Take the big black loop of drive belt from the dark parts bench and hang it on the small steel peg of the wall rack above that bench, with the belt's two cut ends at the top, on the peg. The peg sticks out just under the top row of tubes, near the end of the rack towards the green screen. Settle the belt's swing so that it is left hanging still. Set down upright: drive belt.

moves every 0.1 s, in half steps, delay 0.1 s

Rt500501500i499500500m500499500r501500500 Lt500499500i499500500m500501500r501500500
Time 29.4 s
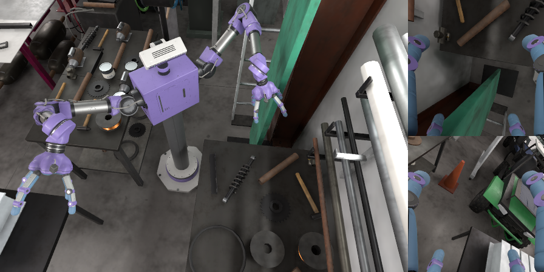C560 R360713309481550415404507526195t500390679i609500679m500609679r391500679 L592781461535590474430507429196t500610679i610500679m500390679r390500679

R517516497503494498500t500512500i488500500m500488500r512500500 L496484500499500510500t500488500i488500500m500512500r512500500
R544540491507486493500 L490460499496500524500i488500500m500512500r512500500
R563556487510480489500t500510500i489500500m500489500r511500500 L482442494492502536500t500489500i489500500m500511500r511500500
R568560488510478489500t500506499i490500499m500490499r510500499 L475436490489504540500t500494500i489500500m500511500r511500500
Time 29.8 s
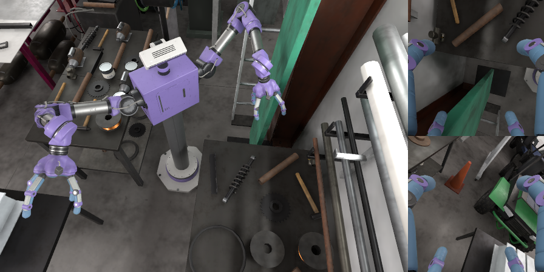C560 R364717308486552416403508521180t500400679i600500679m500600679r400500680 L591777461528592473429501429181t500600679i600500679m500400679r400500679

R568560488510478489500t500505500i489500500m500489500r511500500 L471436483487504539500t500495500i489500500m500511500r511500500
R568560488510478489500t500505500i489500500m500489500r511500500 L464438473486502537500t500495500i489500500m500511500r511500500
R568560488510478489500t500507500i488500500m500488500r512500500 L459442464484500538500t500494500i489500500m500511500r511500500
R567560491511478488500t500508500i489500500m500489500r511500500 L455444455483500537500t500493500i489500500m500511500r511500500
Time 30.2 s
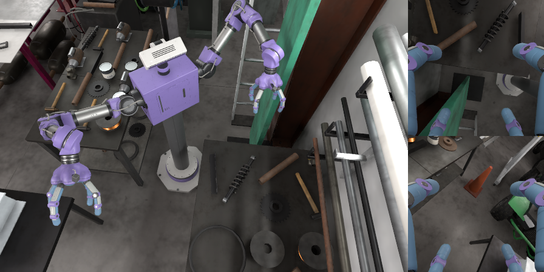C560 R379730305503558419401515507161t500407679i588500679m500588679r412500679 L584764457502593464431476432161t500593679i588500679m500412679r412500679

R568560488511478491500t500509500i489500500m500489500r511500500 L449448445480502536500t500492500i489500500m500511500r511500500
R569558490511478491500t500509500i488500500m500488500r512500500 L448454438477500535500t500491500i489500500m500511500r511500500
R572558491510478489500t500509500i488500500m500488500r512500500 L449460437474500535500t500491500i488500500m500512500r512500500
R569558490509478488500t500509500i488500500m500488500r512500500 L451466436473500533500t500491500i488500500m500512500r512500500
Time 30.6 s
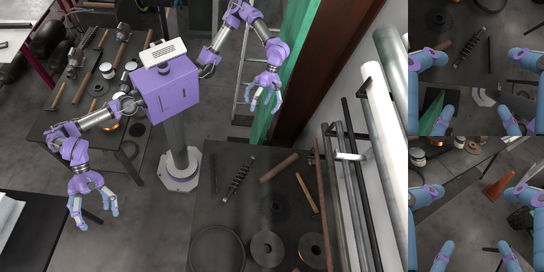C560 R396744304522564426403523491134t500419679i572500679m500572679r428500679 L572752444477584451442448438136t500582679i574500679m500426679r426500679

R568560488507480489500t500509500i488500500m500488500r512500500 L454472437473498533500t500491500i488500500m500512500r512500500
R567560491507480489500t500509500i488500500m500488500r512500500 L458476439472498531500t500491500i488500500m500512500r512500500
R568560493507478489500t500511500i488500500m500488500r512500500 L462480446471498532500t500489500i488500500m500512500r512500500
R568560493507478489500t500512500i488500500m500488500r512500500 L465484451470496531500t500488500i488500500m500512500r512500500
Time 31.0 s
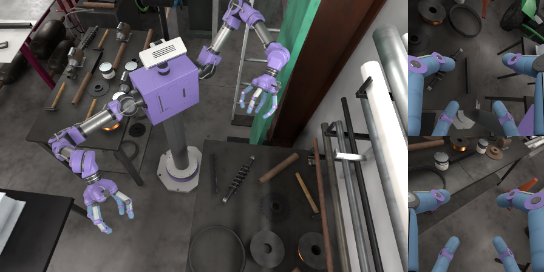C560 R411757302538566435408531478109t500430679i559500679m500559679r441500679 L562745431461567437456426449111t500571679i560500679m500440679r440500679

R570560494505480490500t500512500i488500500m500488500r512500500 L469488458470494531500t500488500i494500500m500506500r506500500
R570560494505480490500t500512500i494500500m500494500r506500500 L473492460470494531500t500488500i495500500m500505500r505500500
R569562497504482488500t500512500i495500500m500495500r505500500 L477494467470494531500t500488500i497500500m500503500r503500500
R567564498504482488500t500512500 L480496472471492530500t500494498i489500497m500511497r511500497
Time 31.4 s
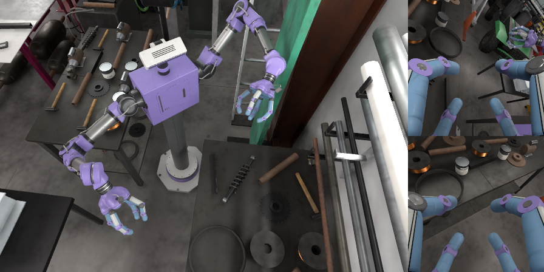C560 R426770301552565444414539467082t500445679i547500679m500547679r453500679 L555742421452543424475410465087t500556679i551500679m500449679r449500679

R567564501504482488500t500505498i489500497m500489497r511500497 L485498479470492528500t500495500i499500500m500501500r501500500
R567564501503482489500t500504500i499500500m500499500r501500500 L491500482472492527500t500494498i491500497m500509497r509500497
R567564501503482489500t500502500 L496500486473492529500t500498501i504500501m500496501r496500501
R566564504503484489500 L496500490473490529500
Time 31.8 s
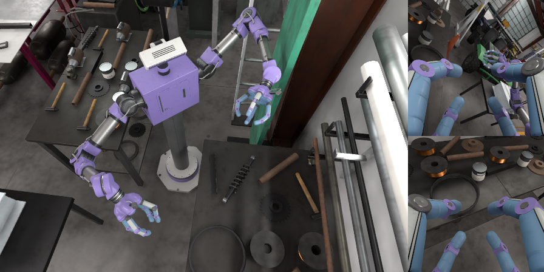C560 R441783302564561453423547457068t500454678i541500678m500541678r459500678 L553740417450517415495402483072t500547678i544500677m500456677r456500677

R564564505503484489500 L499500491473490529500
R564564508501484490500 L503500493475490528500
R556556507500486493500 L504500495478492525500
R546546506501490494500 L506500499482494521500
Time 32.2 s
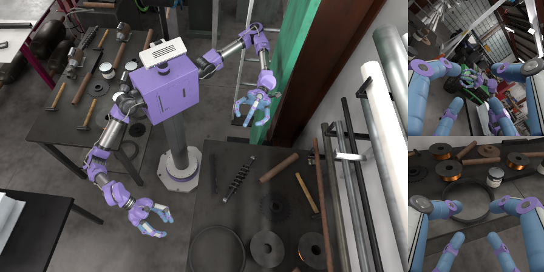C560 R454796303573557462432553449070t500455679i544500679m500544679r456500679 L553739415456490411516401503077t500549679i548500679m500452679r452500679

R538536505501492494500 L508502497486494518500
R534534505501494494500 L504500500486494516500
R534534505500494496500 L506500499488494515500
R532532506501494497500 L508500497491494515500
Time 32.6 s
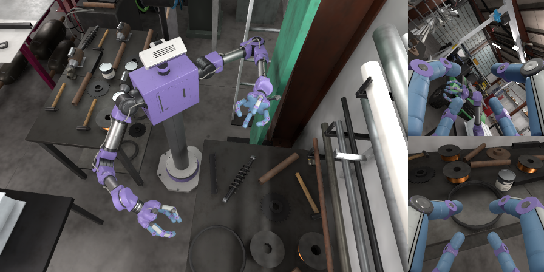C560 R463804304577554467437556446070t500455679i544500679m500544679r456500679 L555739414461475411528405514078t500549679i548500679m500452679r452500679

R529528505501494497500 L506502499491494515500
R531528504501494497500 L506502499490496514500
R536534506501492497500 L509500499489494516500
R546544509501490497500 L511498498488492522500
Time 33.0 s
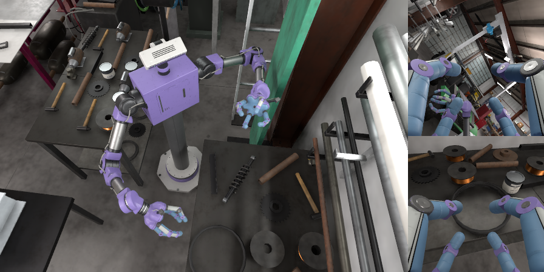C560 R470811306580552470441557443070t500455679i544500679m500544679r456500679 L556738414468465412538410523078t500549679i548500679m500452679r452500679

R554550511502490499500 L510496496485490526500
R557552512502490499500 L511494495486490527500
R558550511500490500500 L511494495487492529500
R557550512501488502500 L509490492491494531500
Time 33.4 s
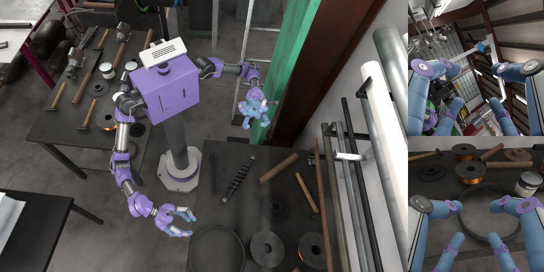C560 R481821308583551477447559439070t500455679i544500679m500544679r456500679 L559737413482451415552421534078t500549679i548500679m500452679r452500679

R560548512502488503500 L507486489495496534500
R560550512502488503500 L504482483501498535500
R561550514502490503500 L502480480507502534500
R559548515501490506500 L498478478511508533500
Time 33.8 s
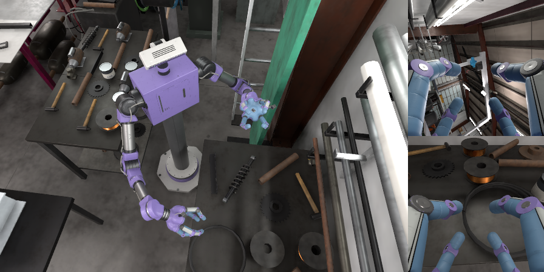C560 R494832311583553485451558435070t500455679i544500679m500544679r456500679 L561734411497446416568437537078t500549679i548500679m500452679r452500679

R553544514501490506500 L495478477517514532500
R548540513501490506500 L490476476521520527500
R544538510501490506500 L488478477523524521500
R546536509501492506500 L489482479522528517500
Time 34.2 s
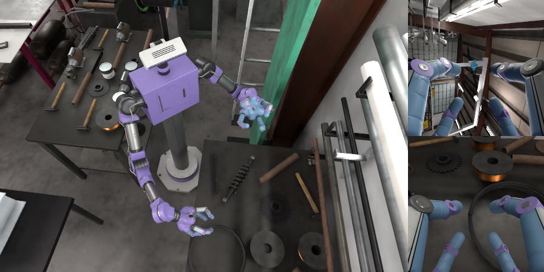C560 R505841314582557492454557432070t500455679i544500679m500544679r456500679 L559729406497456410584450521078t500549679i548500679m500452679r452500679

R546536509501492506500 L488484481522530512500
R542536511501492506500 L488486484522532510500
R543536513501490506500 L486488485520534506500
R535528511500492504500 L488488491515528505500
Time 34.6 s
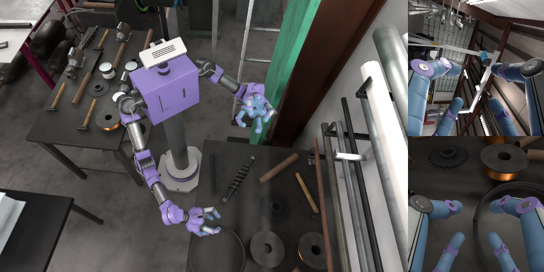C560 R514849316580560497456556430070t500455679i544500679m500544679r456500679 L556727402480470407590457495078t500549679i548500679m500452679r452500679

R519514507
R503502501 L497498499503504501500
hold
hold
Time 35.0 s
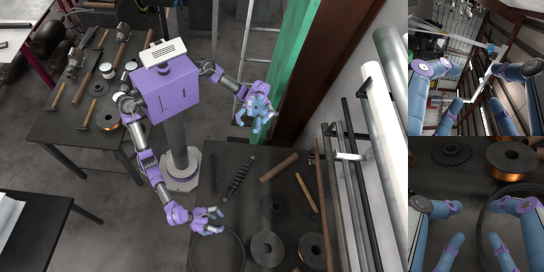C560 R517852318579561500457555429070t500455679i544500679m500544679r456500679 L555726401472474408590459484078t500549679i548500679m500452679r452500679

R500500500
hold
R503512498501500502500t500505500i495500500m500495500r505500500
R511536495500500504500
R517554497500500504500i494500500m500494500r506500500
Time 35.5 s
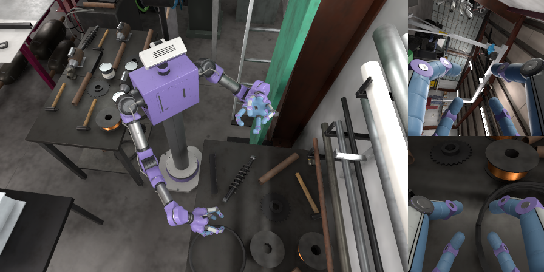C560 R518854317578562500456555429066t500458679i543500679m500543679r457500679 L555726401472474408590459484078t500549679i548500679m500452679r452500679

R518558498500500504500i497500499m500497499r503500499
R513550499500500504500t500507498i490500496m500490496r510500496
R509538499t500504500i496500500m500496500r504500500
R506526499499502503500t500504501i497500501m500497501r503500501
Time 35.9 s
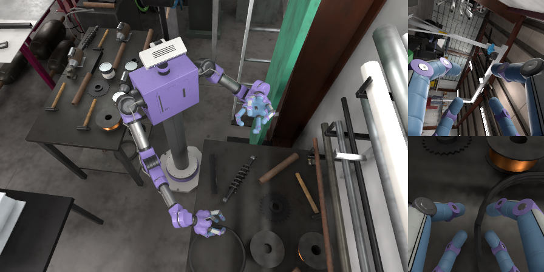C560 R521864317577564500455554429057t500461678i537500678m500537678r463500678 L555726401472474408590459484078t500549679i548500679m500452679r452500679

R504516500t500502501i499500502m500499502r501500502
R503510501t500504501i496500501m500496501r504500501
R500506500t500505500i495500500m500495500r505500500
R500506500t500505500i495500500m500495500r505500500
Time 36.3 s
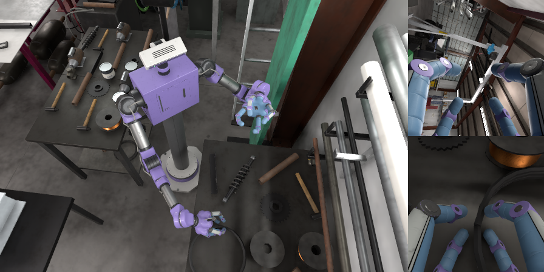C560 R522868317576565500454553429046t500467679i533500679m500533679r467500679 L555726401472474408590459484078t500549679i548500679m500452679r452500679

Rt500506500i494500500m500494500r506500500
R502504499t500505500i495500500m500495500r505500500
R502502499501500502500t500505500i494500500m500494500r506500500
R501504502t500506500i500500499m500494500r506500500
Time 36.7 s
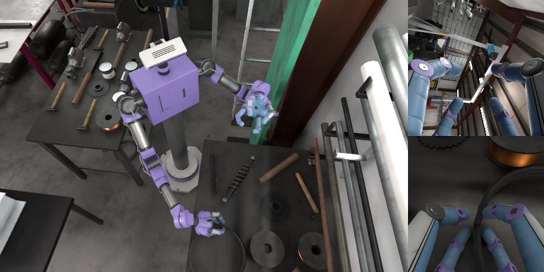C560 R522869316576565500454553429033t500474679i527500680m500527679r474500679 L555726401472474408590459484078t500549679i548500679m500452679r452500679

Rt500506500m500494500r506500500
Rt500506499i501500499m500494499r506500499
R500502500t500506499m499499499r506500499
Rt500505500m499500499r501500499
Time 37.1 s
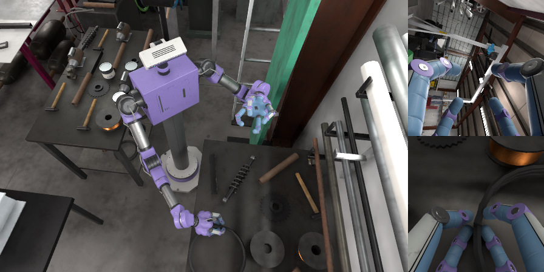C560 R522869317575566500453553429023t500480679i528500679m501522680r479500679 L555726401472474408590459484078t500549679i548500679m500452679r452500679

Rt500501500m499497499r502500499
Rt500507495i487500494m499484492r514500492
Rt500515490i475500487m499472484r526501485
Rt500520487i469500482m499467479r532501479
R500496500i473499484m498469480r529502481
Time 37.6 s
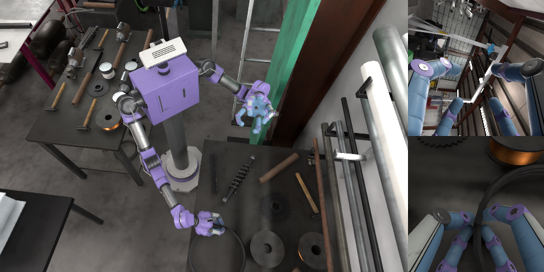C560 R522870317575566500453553429017t500484678i524501677m502520678r482499678 L555726401472474408590459484078t500549679i548500679m500452679r452500679

R493478497508500497500i475498485
R489452493517500497500i477496486r527503482
R481428488526502496500m496470481
R476416489532502494500r527504482
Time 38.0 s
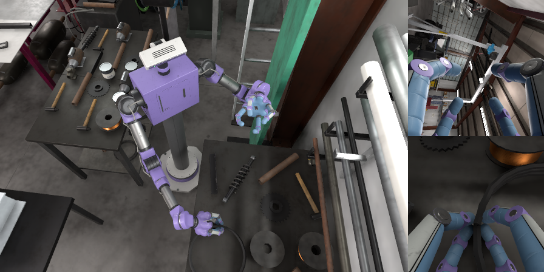C560 R521866316575566504454557432015t500484677i522502676m502519678r484498677 L555726401472474408590459484078t500549679i548500679m500452679r452500679

R476404491535502492500
R476400496536502494500
R481404500538500493500
R483408503537498491500i477495486m495470480r527504482
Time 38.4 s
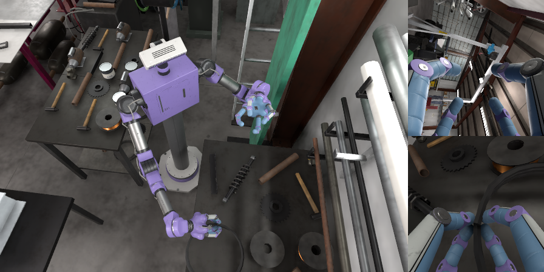C560 R517850315577561517456571446015t500484677i522502676m502519678r484498677 L555726401472474408590459484078t500549679i548500679m500452679r452500679

R487412506537498491500
R490416511539498490500
R493424511539496490500i477493486m494470480r527505482
R494428513536494489500
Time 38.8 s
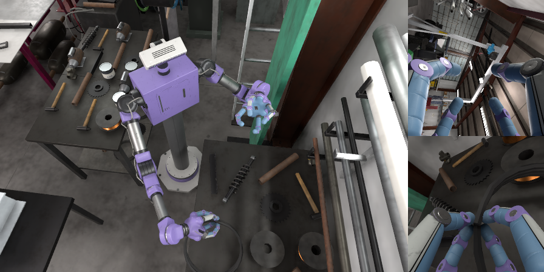C560 R514831317580550533460585466015t500485677i522502676m502519678r484498677 L555726401472474408590459484078t500549679i548500679m500452679r452500679

R497432514536494489500
R500438514538492488500
R500440514538492488500
R501436516536492489500t500519488i477491487m493470480r527506482
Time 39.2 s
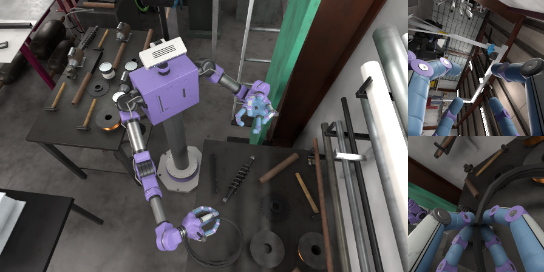C560 R513816320581535548467594488015t500484677i522502677m502519678r484498677 L555726401472474408590459484078t500549679i548500679m500452679r452500679

R503426524535492488500
R506414529533494489500
R508406535530494491500t500518488i477489486m493470480r527508481
R508398540527492490500
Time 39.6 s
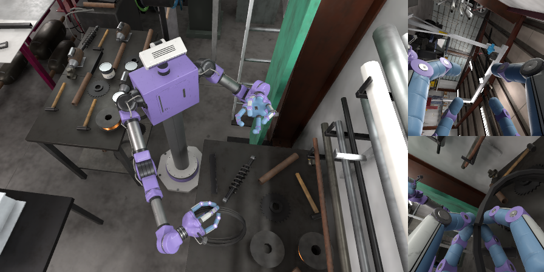C560 R513799325579513560474595514013t500486677i522505677m501519678r484497677 L555726401472474408590459484078t500549679i548500679m500452679r452500679

R513398544522492491500t500514490i476482484m496468478r527512481
R513400544521492492500t500513491i476479484m498467477r527514482
R515400547517492494500
R519400549516490492500i477480485m497468478r526515482
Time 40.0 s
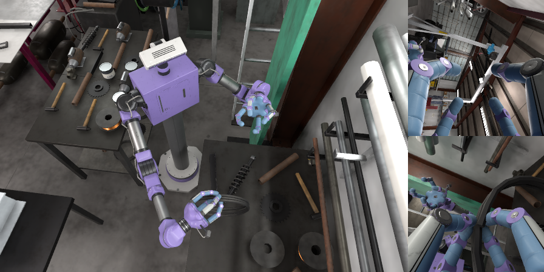C560 R515781333576499564477593529011t500488675i522508676m499519678r485496676 L555726401472474408590459484078t500549679i548500679m500452679r452500679

R523404552515490493500t500516490m495470480r525516482
R524406553513492494500
R523408556511492495500
R526408557510492496500i476481485m493469479r525517482
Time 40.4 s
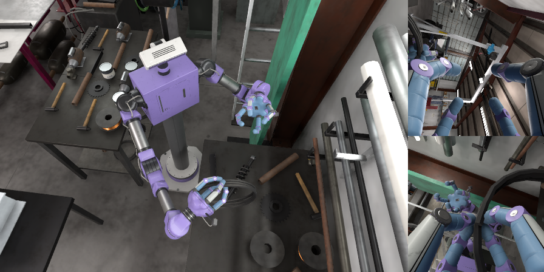C560 R520758344571488569477589539012t500487676i523504676m502518678r486497676 L555726401472474408590459484078t500549679i548500679m500452679r452500679

R529410558508490495500
R530410559507490496500
R531412561505492497500
R534414562503492498500i476481485m492470480r525518482
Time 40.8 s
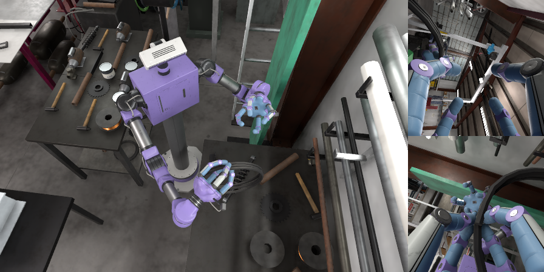C560 R525740357566483573475587543012t500486676i523504676m502518678r486497676 L555726401472474408590459484078t500549679i548500679m500452679r452500679

R534414562502490496500
R533418560502490496500
R523446540
R508478516
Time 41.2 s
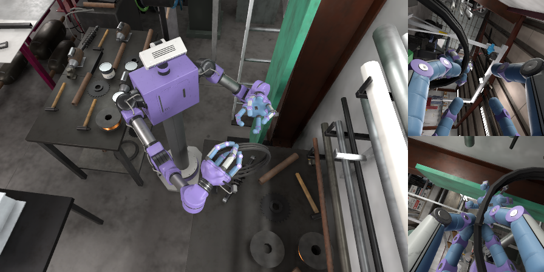C560 R532722370561481577473586542012t500486676i523504676m502518678r486497677 L555726401472474408590459484078t500549679i548500679m500452679r452500679

hold
hold
hold
Rm491469479 L500494481
